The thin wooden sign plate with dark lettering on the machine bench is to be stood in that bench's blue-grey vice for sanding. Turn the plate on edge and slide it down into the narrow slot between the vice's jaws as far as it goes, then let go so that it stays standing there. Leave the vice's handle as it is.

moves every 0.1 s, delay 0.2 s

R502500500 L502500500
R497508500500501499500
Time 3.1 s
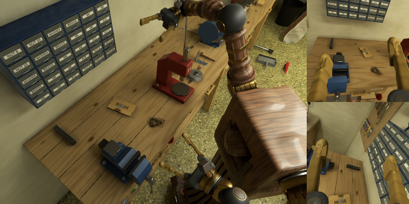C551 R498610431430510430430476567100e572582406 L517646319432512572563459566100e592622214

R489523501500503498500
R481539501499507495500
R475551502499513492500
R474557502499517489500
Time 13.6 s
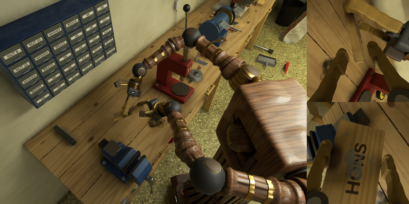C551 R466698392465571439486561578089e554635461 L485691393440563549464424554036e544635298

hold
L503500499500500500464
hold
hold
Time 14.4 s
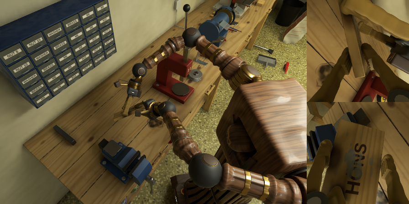C551 R466698392465571439486561578089e554635461 L483694395440563549464424554014e544637300

hold
hold
hold
L505499499
hold
hold
hold
R502499501500500500511
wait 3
R498493503
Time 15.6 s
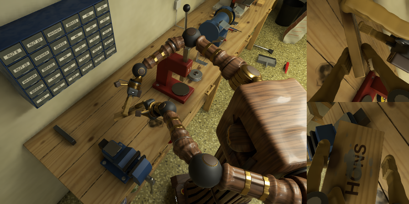C551 R466698392465571439486561578100e554635461 L483694395440563549464424554014e544637300

R490484508500501500500
R486480510
R490484508500501499500 Le498519499
L503499500e497532496
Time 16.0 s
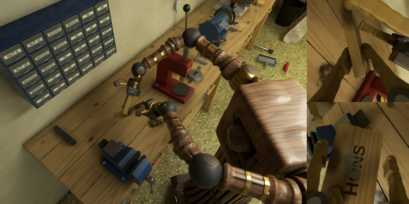C551 R464696394465571439486561578100e553634460 L483694395440563549464424554014e544637300

Re484503486 Le497539495
R499494502499503498500 L503497494498499500500e498532494
R493487504497508494500 L504493484495497498500
R487479506495512490500 L505488474490494496500
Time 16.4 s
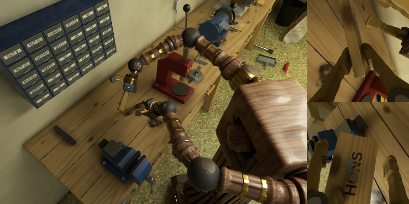C551 R462693395465571439487561578100e552634460 L483693395440563549464424554014e543645298

R484476506494513489500 L505485466486492493500
R487480505495511490500 L506485464482490492500
R493487503497507494500 L507486463480489491500
R498493502 L507488462479489491500
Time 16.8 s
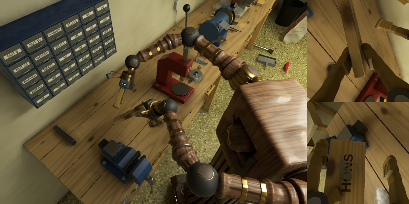C551 R457687397465571439503566575100e550631457 L484690387440571538457432559014e543640295

L508489461480489490500
L508490461480489490500
L507491460480488490500
L508494460479488490500
